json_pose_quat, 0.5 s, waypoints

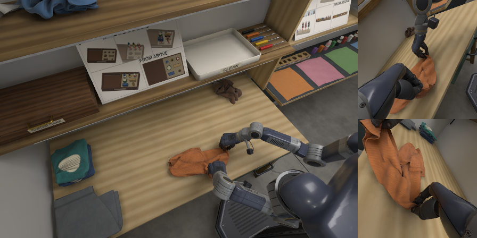R 431 96 19, 0 1 -100, 52 85 1, 0, tips 16 36 125, 22 51 126, 8 51 126, -12 47 122, -28 48 109. L 300 245 116, 1 0 -100, -86 51 -1, 0, tips 12 -42 124, 22 -47 125, 1 -50 127, -13 -47 121, -28 -49 109. Base. Camera 118 536 1063, 50 -23 -84, -44 -90 -1
{"right": {"position": [0.431, 0.096, 0.019], "rotation": [0.001, -0.270, -0.963, -0.003], "gripper": 0.000, "thumb": [0.016, 0.036, 0.125], "index": [0.022, 0.051, 0.126], "middle": [0.008, 0.051, 0.126], "ring": [-0.012, 0.047, 0.122], "little": [-0.028, 0.048, 0.109]}, "left": {"position": [0.300, 0.245, 0.116], "rotation": [0.003, -0.495, 0.869, -0.003], "gripper": 0.000, "thumb": [0.012, -0.042, 0.124], "index": [0.022, -0.047, 0.125], "middle": [0.001, -0.050, 0.127], "ring": [-0.013, -0.047, 0.121], "little": [-0.028, -0.049, 0.109]}, "base": [0.000, 0.000, 0.000]}

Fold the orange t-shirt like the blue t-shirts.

{"right": {"position": [0.433, 0.086, 0.097], "rotation": [-0.014, -0.322, -0.946, -0.040], "thumb": [0.020, 0.078, 0.103], "index": [0.018, 0.027, 0.114], "middle": [0.005, 0.038, 0.119]}, "left": {"position": [0.319, 0.266, 0.179], "rotation": [0.045, -0.538, 0.839, -0.068], "thumb": [0.020, -0.077, 0.103], "index": [0.018, -0.027, 0.114], "middle": [0.005, -0.037, 0.119]}}
